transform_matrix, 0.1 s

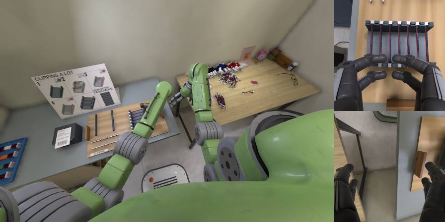R 505 -230 106, -2 25 -97, -7 97 25, 126, tips 18 -79 144, 18 79 144, -18 78 144, -18 -78 144. L 469 17 81, -4 50 -86, 100 7 0, 8, tips 18 12 131, 18 -12 131, -18 -12 130, -18 13 131. Base. Camera 101 -20 719, 51 -13 -85, -25 -97 0
right matrix: -0.998 -0.066 -0.018 0.505 -0.068 0.966 0.249 -0.230 0.001 0.249 -0.968 0.106; gripper: 0.126; thumb: 0.018 -0.079 0.144; index: 0.018 0.079 0.144; middle: -0.018 0.078 0.144; ring: -0.018 -0.078 0.144
left matrix: -0.057 0.998 -0.037 0.469 0.863 0.068 0.501 0.017 0.502 -0.003 -0.865 0.081; gripper: 0.008; thumb: 0.018 0.012 0.131; index: 0.018 -0.012 0.131; middle: -0.018 -0.012 0.130; ring: -0.018 0.013 0.131
base: 0.000 0.000 0.000

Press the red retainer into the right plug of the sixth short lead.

right matrix: -0.998 -0.066 -0.018 0.505 -0.068 0.966 0.251 -0.228 0.000 0.251 -0.968 0.105; thumb: 0.018 -0.078 0.145; index: 0.018 0.078 0.145
left matrix: -0.056 0.998 -0.038 0.468 0.862 0.067 0.503 0.019 0.504 -0.004 -0.863 0.080
base: 0.000 -0.002 -0.002
